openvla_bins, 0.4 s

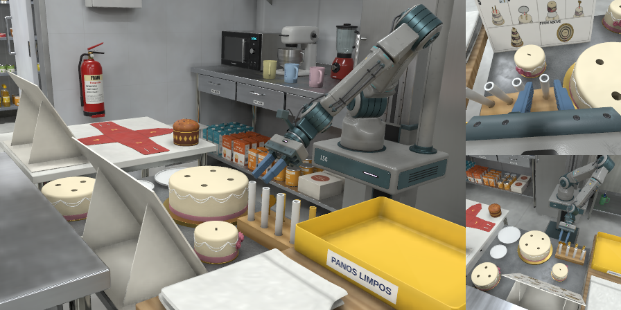R 75 53 1209, -68 69 -25, -56 -26 79, 34. Base. Camera 557, 2 -96 -29

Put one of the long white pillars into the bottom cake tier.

111 146 123 128 128 128 79 128 128 128
